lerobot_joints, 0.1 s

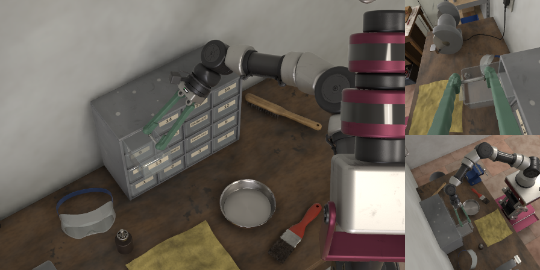R joints 37 64 61 75 -1 60 91, 666 110 340, -1 77 -64, 100 0 -1, 45. Torso joints 324. Camera -264 580 1702, 51 -33 -80, -56 -83 -1
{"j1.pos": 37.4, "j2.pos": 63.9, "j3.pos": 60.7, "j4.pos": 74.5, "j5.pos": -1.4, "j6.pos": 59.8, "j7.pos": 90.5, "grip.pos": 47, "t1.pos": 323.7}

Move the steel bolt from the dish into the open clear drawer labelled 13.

{"j1.pos": 36.4, "j2.pos": 64.0, "j3.pos": 60.3, "j4.pos": 73.6, "j5.pos": -1.4, "j6.pos": 59.9, "j7.pos": 90.8, "grip.pos": 43, "t1.pos": 323.7}
